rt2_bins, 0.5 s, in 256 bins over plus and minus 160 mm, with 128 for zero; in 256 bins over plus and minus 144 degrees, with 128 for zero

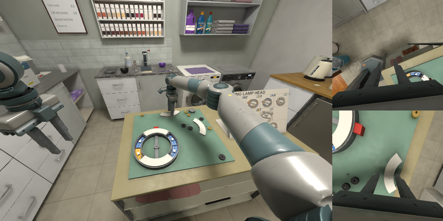R 802 -235 891, -1 0 -100, 100 2 -1, 58. L 472 273 1090, 0 0 -100, 94 -34 0, 44. Base. Camera 141 -21 1421, 77 -21 -60, -26 -97 0

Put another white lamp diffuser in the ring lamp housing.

0 129 128 127 128 128 128 140 128 128 128 128 128 128 168 128 128 128
